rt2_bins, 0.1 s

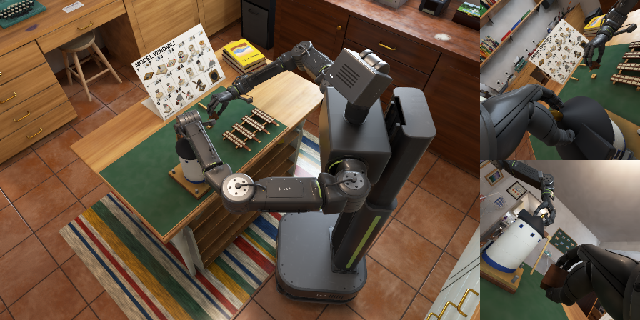R 539 -308 134, 49 58 -65, 49 44 76, 33, tips 13 15 104, 21 61 105, 4 61 105, -9 36 47, -18 35 43. L 584 -71 252, 0 0 -100, -53 85 -1, 41, tips 12 -12 104, 19 -65 105, 5 -67 105, -8 -35 53, -18 -33 47. Base. Camera 291 758 1226, 8 -60 -80, -100 -9 -3

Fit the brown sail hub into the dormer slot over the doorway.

0 124 136 132 132 115 130 197 128 128 128 128 128 128 128 128 128 128 128 128 128 128 128 128 128 128 128 128 128 172 128 128 128 128 128 128 128 128 128 128 128 128 128 128 128 128 128 128
